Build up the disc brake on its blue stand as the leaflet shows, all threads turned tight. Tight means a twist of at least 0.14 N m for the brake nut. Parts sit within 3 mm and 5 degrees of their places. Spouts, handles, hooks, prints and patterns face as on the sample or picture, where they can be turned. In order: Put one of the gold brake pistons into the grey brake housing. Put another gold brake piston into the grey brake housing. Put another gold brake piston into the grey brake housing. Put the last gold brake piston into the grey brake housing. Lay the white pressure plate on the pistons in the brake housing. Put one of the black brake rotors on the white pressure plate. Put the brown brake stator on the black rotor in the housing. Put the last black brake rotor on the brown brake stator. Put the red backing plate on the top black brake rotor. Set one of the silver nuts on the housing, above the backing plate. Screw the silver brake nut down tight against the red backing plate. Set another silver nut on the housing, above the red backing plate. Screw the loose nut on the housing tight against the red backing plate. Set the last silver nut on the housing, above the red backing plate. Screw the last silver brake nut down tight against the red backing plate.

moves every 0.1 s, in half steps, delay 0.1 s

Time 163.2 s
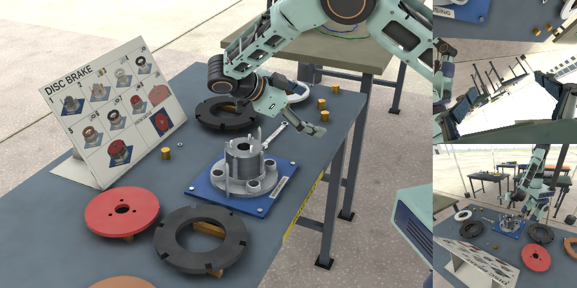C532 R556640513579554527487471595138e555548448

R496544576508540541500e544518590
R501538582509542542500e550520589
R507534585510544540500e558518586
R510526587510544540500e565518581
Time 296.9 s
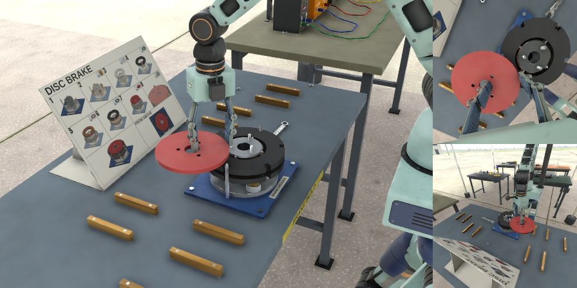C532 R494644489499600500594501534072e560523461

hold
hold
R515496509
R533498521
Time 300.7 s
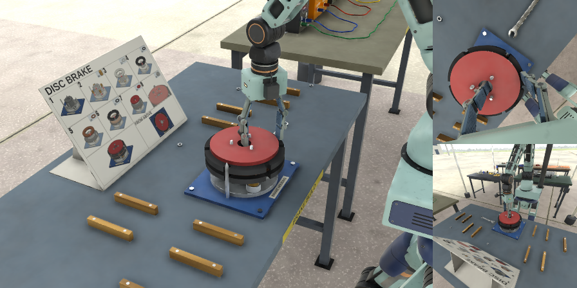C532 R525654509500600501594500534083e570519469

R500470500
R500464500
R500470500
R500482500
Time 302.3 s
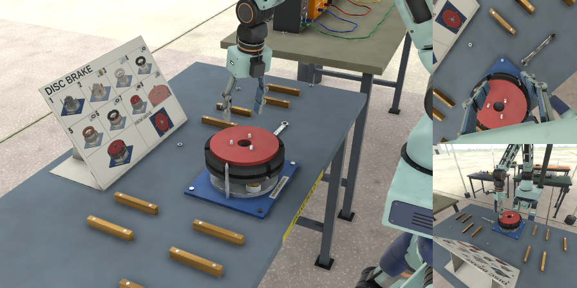C532 R513646528491599511588503548083e570520474

hold
R500500500
hold
hold
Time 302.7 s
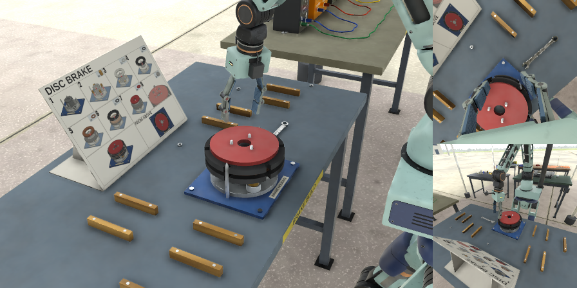C532 R513646530489599512588504548083e569521475

hold
B499499500
B499496500
B498491500
B497486500
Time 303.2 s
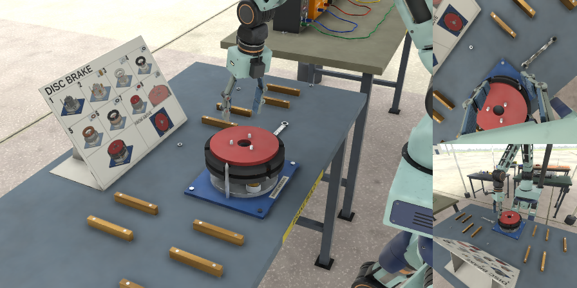C532 R514646531489599512588503548083e570521476

B496481501
B495478501
B495474501
B494471500
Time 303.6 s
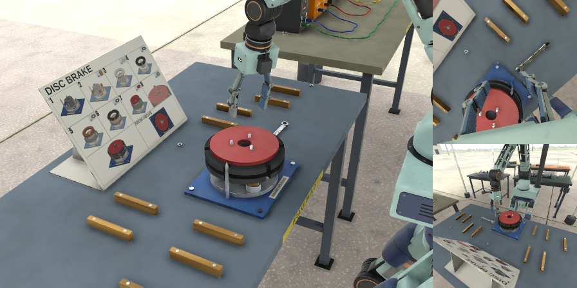C532 R519646537489599512588503548083e574521481

B493468500
B493466501
B493464501
B493463501
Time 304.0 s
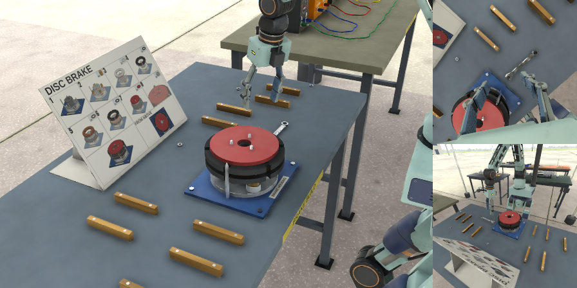C532 R529646548489599512588504548083e584521491

B492463501
B492463501
B492463501
B493465500
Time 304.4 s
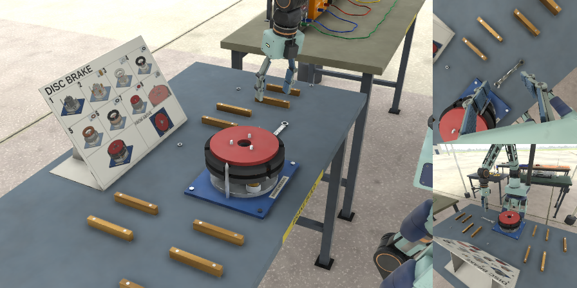C532 R539646560489599512587504548083e594521504

B493467500
B494469501
B494472501
B495475501
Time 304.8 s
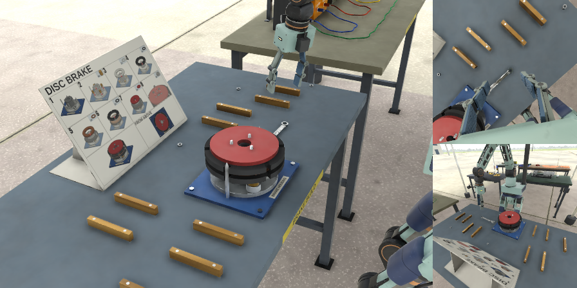C532 R549646571489599512587504549083e604521515

B496479500
B497484500
B497489500
B498493500
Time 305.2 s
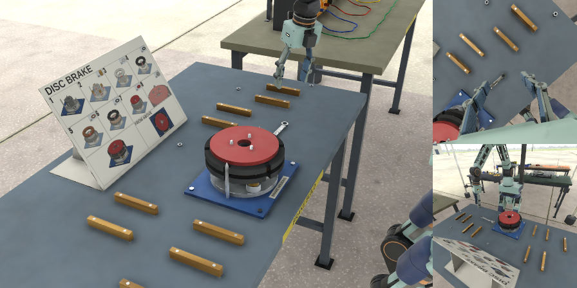C532 R554647577489599512587504549083e610521522

hold
hold
hold
hold
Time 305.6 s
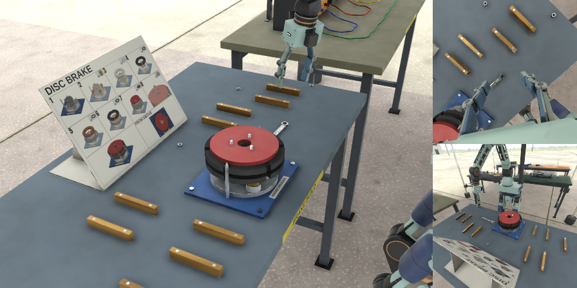C532 R555646578489599512587504549083e611521524

hold
hold
R493506514503496501496
R483512531506494504490
R473520548507490506500
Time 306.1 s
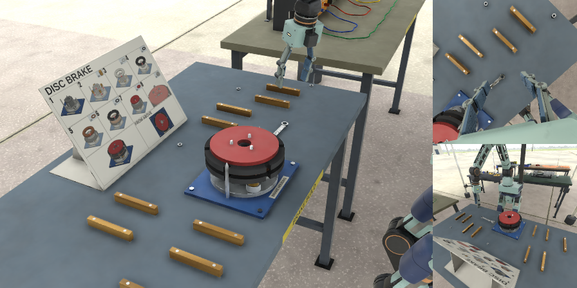C532 R554647579489599513587504550083e611522524

R467524560510488509490
R460530571513484510500
R455532578514482512489
R453534583514482512500
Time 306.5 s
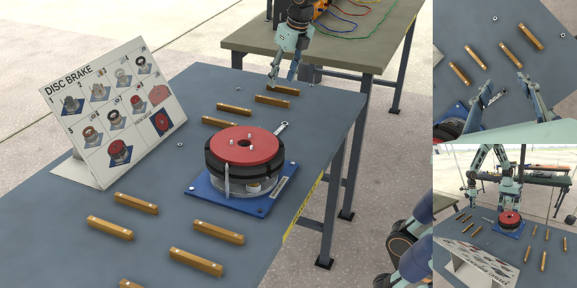C532 R547652591482597518582504558065e606527532

R453534585516482513490
R453532583516482513500
R454532582516482513489
R454534582514482513500
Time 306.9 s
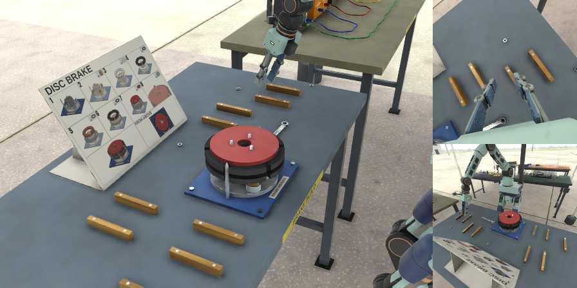C532 R537660609471593525573504569048e603537545

R453534583514482513489
R453532583515482511500
R454532580515482511493
R458532570514484512500
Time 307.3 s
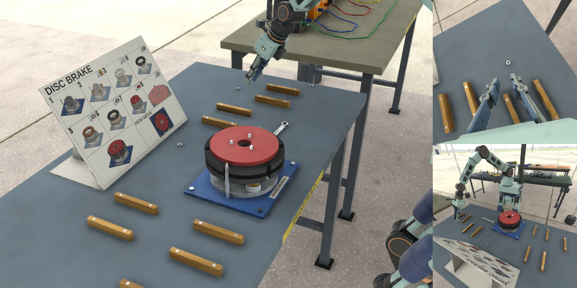C532 R525668629459586530561502579029e604555563

R467530555510488509500
R475526534507494506500
R482524519
R492516506
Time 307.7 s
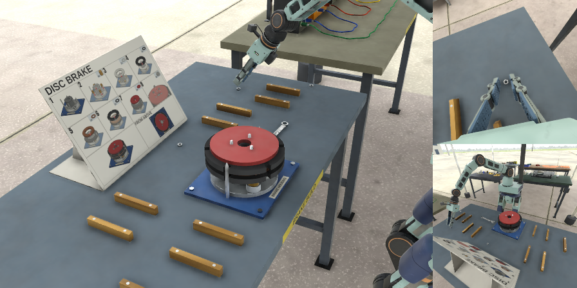C532 R519673639453583531555500583027e604565569

hold
R500498500
hold
R500500500500498500500
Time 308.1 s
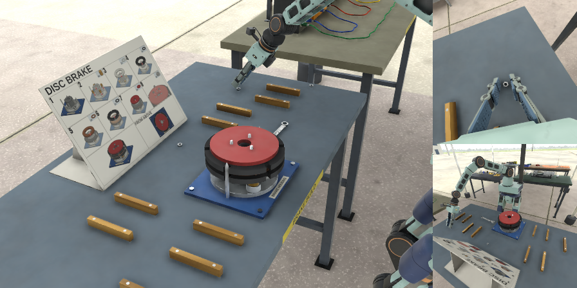C532 R518675640452582532555500583027e604567570

R499502498500494500500
R499504498500490500500
R499504498499486503500
R501506497499486503495
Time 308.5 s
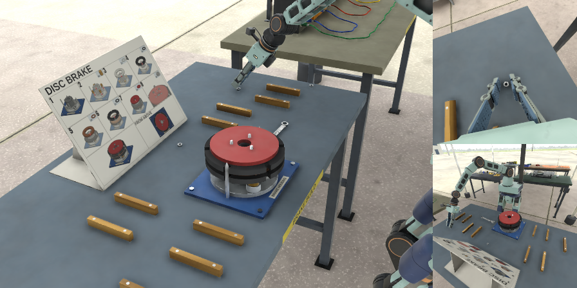C532 R518676640451582530552500586027e605568571

R502512499500490500500
R499514498500494500500
R500510500
hold
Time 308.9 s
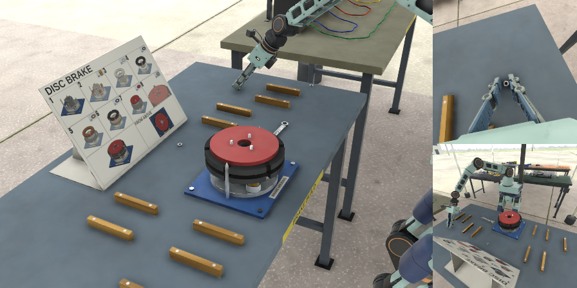C532 R518678640448582526545500589022e609571575

hold
R499500498500500500487
hold
R500500500
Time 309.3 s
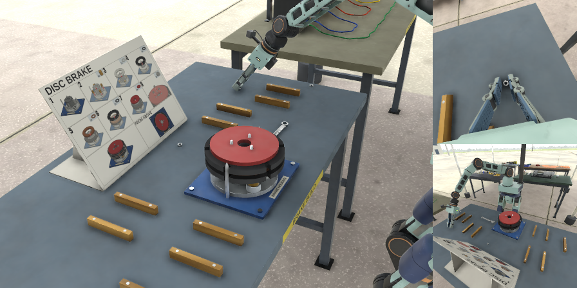C532 R518678640448582526545500589016e609571575

hold
R500498500
R500482500500500500496
R500464500
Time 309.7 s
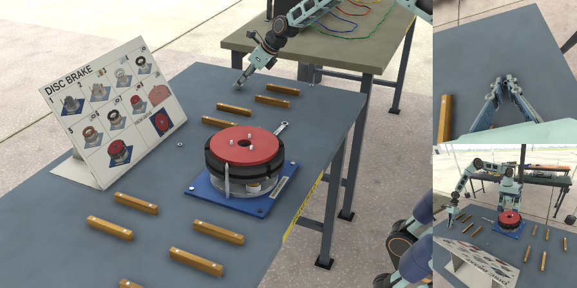C532 R518678640448582526545500589012e609571575

R500458500
R500464500
R500480500
hold
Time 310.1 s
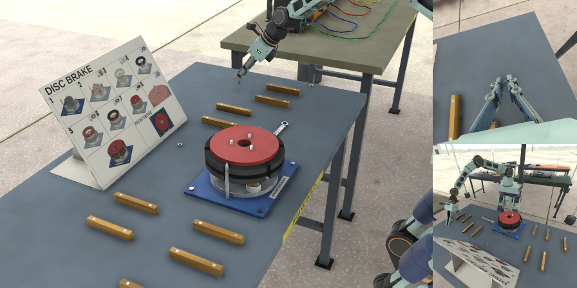C532 R518670640448582526545500589012e610566573

hold
hold
hold
R498490486500498500500
R498478468500496500500
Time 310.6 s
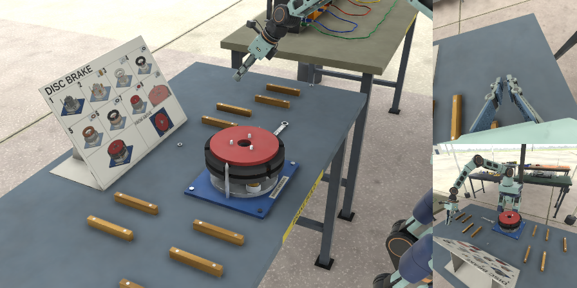C532 R518670640448582526545500589012e610565573

R496462454500494500500
R494452440499492498500
R494444429499490498500
R493440422500488500500
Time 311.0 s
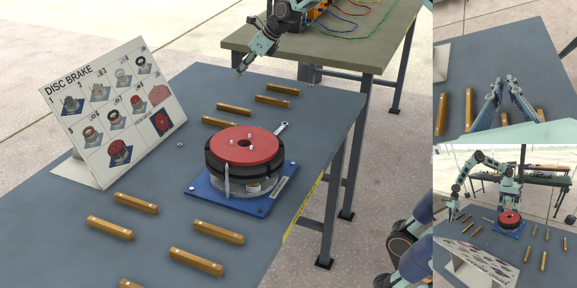C532 R517662630447582524541500591012e612556569

R493438422498488501500
R494438418497486499500
R493440416499486498500
R491446413499486498500
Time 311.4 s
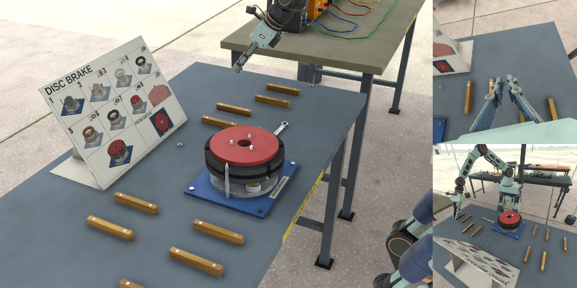C532 R516649613445582519533500595012e615542561

R492456408498486501500
R491468406498486501500
R491482402500486500500
R489492396499484498500
